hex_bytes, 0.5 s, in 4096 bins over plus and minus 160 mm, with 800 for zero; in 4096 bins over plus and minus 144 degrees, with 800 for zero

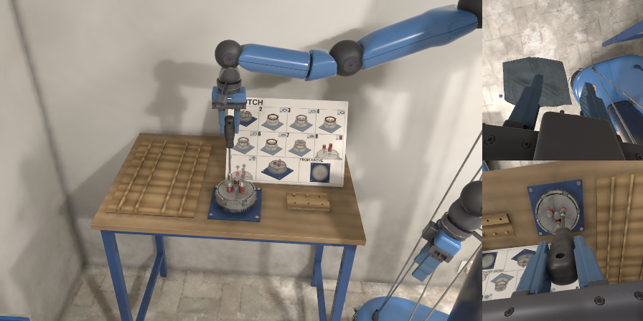R -28 617 1095, 0 100 0, -100 0 1, 31. L 437 776 707, -34 94 -1, 42 16 89, 50. Base. Camera 920, 1 56 83, 100 -1 0

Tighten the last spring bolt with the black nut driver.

7FF6907FC7FD7FF4A1C4F80080080080080080078C800800800
